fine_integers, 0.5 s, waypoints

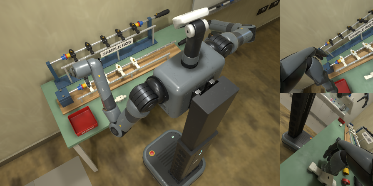R 325 -524 51, 0 0 -100, 7 100 0, 19, tips 17 30 123, 25 65 124, 6 65 124, -13 40 66. L 468 336 372, 0 0 -100, -100 0 0, 96, tips 17 13 122, 29 -106 123, 6 -107 125, -18 -107 121. Base. Camera -333 512 1390, 44 -30 -85, -61 -79 -4
32480,-52395,5124,1118,31383,30,1859,1675,2970,12297,2517,6506,12402,560,6452,12402,-1312,4032,6623,46831,33552,37206,-22214,22207,12,9600,1687,1265,12196,2906,-10599,12348,560,-10691,12459,-1799,-10702,12099,0,0,0

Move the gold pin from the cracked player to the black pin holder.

38551,-42028,7169,1369,31381,328,1128,1697,3252,12209,2495,6310,12401,560,6223,12409,-1312,4032,6577,46898,33581,37171,-22219,22210,18,9600,1685,1265,12195,2906,-10599,12348,560,-10691,12459,-1799,-10702,12099,2,-3,0
